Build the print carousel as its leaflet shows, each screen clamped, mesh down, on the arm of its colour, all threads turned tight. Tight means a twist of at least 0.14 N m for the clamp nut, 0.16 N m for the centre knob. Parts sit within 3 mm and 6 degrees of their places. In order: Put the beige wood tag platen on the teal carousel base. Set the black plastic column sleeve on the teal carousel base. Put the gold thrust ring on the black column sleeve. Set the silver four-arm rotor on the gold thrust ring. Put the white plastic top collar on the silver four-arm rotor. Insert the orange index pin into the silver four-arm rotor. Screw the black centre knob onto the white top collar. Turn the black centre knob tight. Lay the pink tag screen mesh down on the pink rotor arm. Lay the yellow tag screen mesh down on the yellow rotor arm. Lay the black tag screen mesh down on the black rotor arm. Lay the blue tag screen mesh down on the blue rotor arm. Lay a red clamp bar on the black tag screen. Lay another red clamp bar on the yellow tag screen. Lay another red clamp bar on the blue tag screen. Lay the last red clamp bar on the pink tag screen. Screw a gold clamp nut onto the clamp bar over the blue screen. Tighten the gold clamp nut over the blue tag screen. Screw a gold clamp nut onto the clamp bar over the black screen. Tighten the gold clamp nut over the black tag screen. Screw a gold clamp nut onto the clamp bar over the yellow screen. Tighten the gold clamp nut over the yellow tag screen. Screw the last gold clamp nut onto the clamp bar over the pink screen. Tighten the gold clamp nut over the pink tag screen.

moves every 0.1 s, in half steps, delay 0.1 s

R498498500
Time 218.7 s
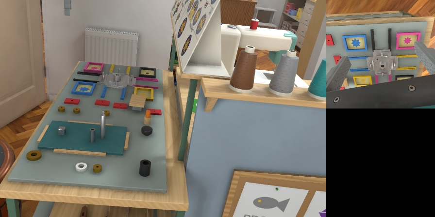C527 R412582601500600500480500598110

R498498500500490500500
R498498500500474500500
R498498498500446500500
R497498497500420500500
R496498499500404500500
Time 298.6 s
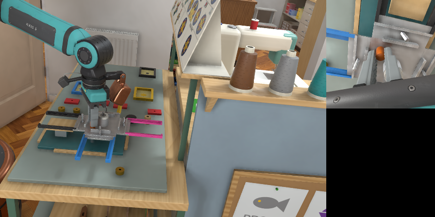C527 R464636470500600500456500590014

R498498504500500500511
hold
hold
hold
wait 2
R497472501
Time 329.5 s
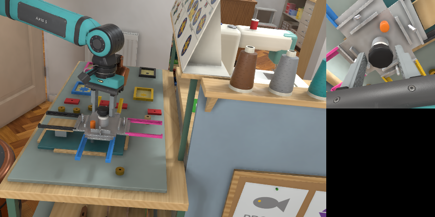C527 R471629477500600500401500515049

R498498502500342500500
R498498502500342500500
R498496501500356500500
R497496501500398500500
R497496500500442500500
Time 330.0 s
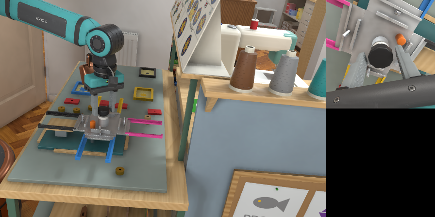C527 R471629477500600500431500427049

hold
hold
hold
hold
R498498501500500500460
R498498501500500500460
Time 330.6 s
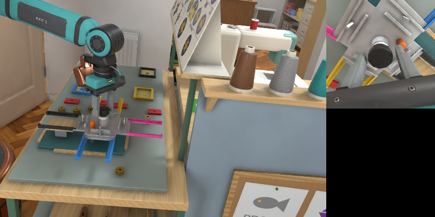C527 R471629477500600500439500421049

R498498501500500500460
R497498502500500500490
R497498502500514500490
R497498502500556500490
R498498501500602500500
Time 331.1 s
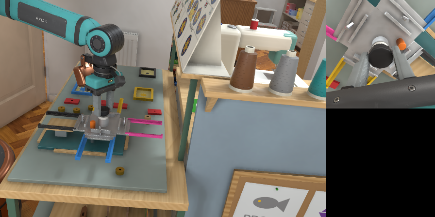C527 R471629477500600500434500425038

R498498501500636500500
R499496502500652500500
R497496501500656500500
R497496501500660500500
R498496502500660500500
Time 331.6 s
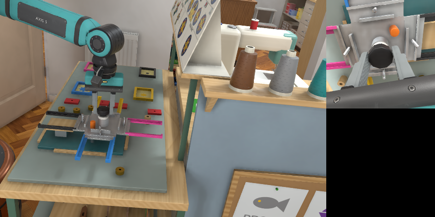C527 R471629477500600500400500508038

R498496502498660500500
R499496502498660501500
R498496501500660500500
R498496501500660500500
R499496502500660500500
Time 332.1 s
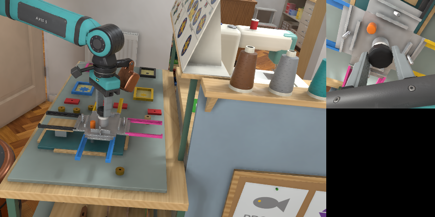C527 R470629477500600500457500590038

R499496502500660500500
R498496501500660500500
R498496502500660500500
R498496502500660500500
R498496501500662500500
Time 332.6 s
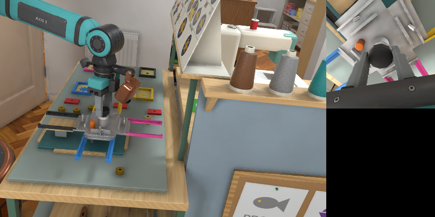C527 R470629477500600500556500583038

R498496501500662500500
R499496501500660500500
R499496502500652500500
R497496501500624500500
R498496502500596500500
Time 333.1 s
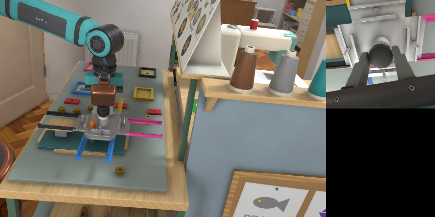C527 R471629477500600500600500496038

R498496500498574500500
R498496500498562500500
R498496500500558500500
R498496501500558500500
R498496501500558500500
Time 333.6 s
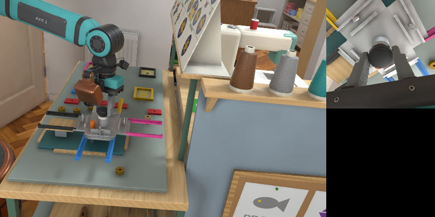C527 R471629477500600500589500454038

R498496501500556500500
R498496501500546500500
R498496501500486500500
hold
hold
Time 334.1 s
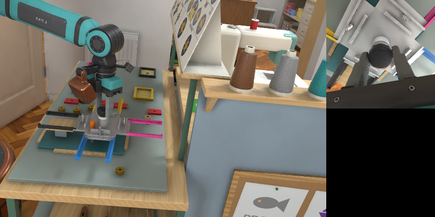C527 R471629477500600500581500441038

hold
hold
R498496501500498500510
hold
hold
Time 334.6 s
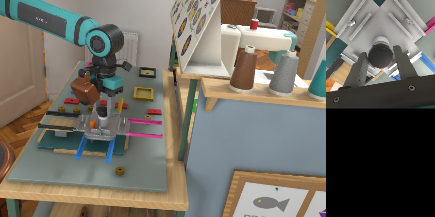C527 R471629477500600500584500446048

R497498502
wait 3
R498472501
R497450507
R493434526500496500500
R485438555500494500500
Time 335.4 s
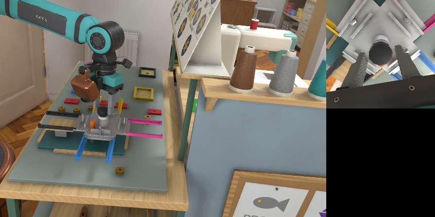C527 R470624478500600500584500446048

R476464593500490500500
R469490625500486500540
R464512648500484500540
R461522659500482500540
R458526665500482500528
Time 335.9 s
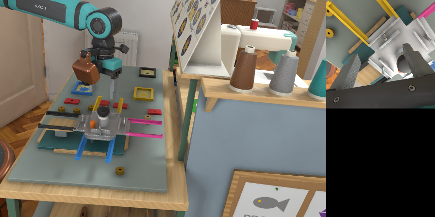C527 R466622499500600500589500454092

R458526666500482500500
R458528668500482500500
R459528669502482499500
R458528669502482499500
R458528668502482499500
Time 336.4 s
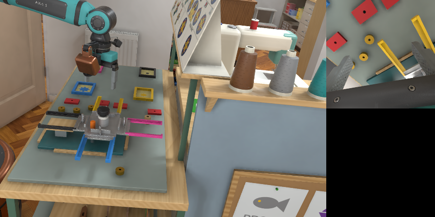C527 R458628530500600499593500464101

R458526670502482499500
R458528670500482500500
R459528669500482500500
R459528669502482499500
R459528667502482499500
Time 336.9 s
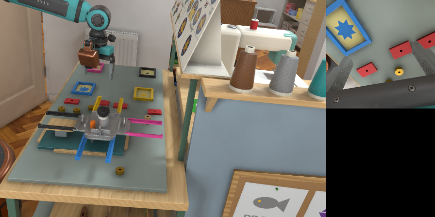C527 R451633562500600499597499476101

R460528667502482500500
R458528668502482500500
R459528668502482500500
R459528668502482502500
R459528668502482502500
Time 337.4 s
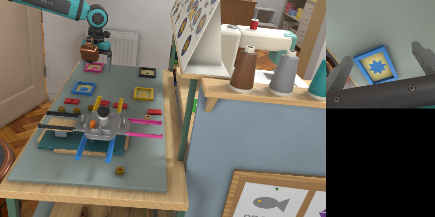C527 R443639593501600499599499487101

R460528669502482502500
R460528667502482500500
R461526658502482500500
R465524642502484500500
R474524609502488500500
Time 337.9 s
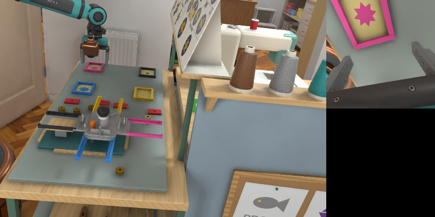C527 R436644624500600499600500498101

R483524576
R490516542502496500500
hold
hold
hold
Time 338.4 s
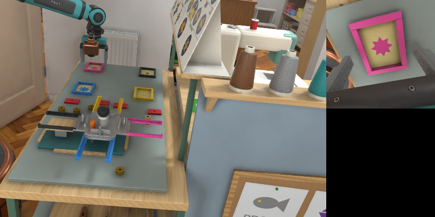C527 R434648633500600500600500502101

hold
R500498498
hold
R500498496
R500498494
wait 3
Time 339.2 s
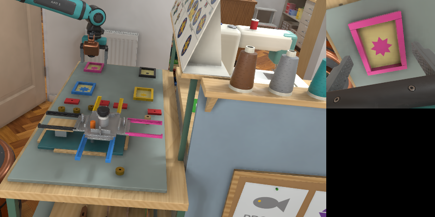C527 R434648633500600500600500502101

hold
R500508500
R502520500
R502528500
R502528500
R500518500
hold
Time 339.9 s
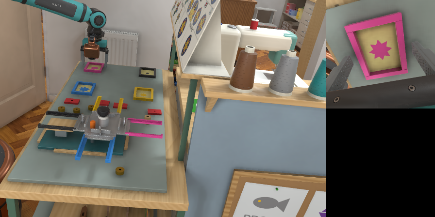C527 R435652633500600500600500502101

R498502498
hold
R498498498500500500460
R498498498500500500460
R498496498500500500460
hold
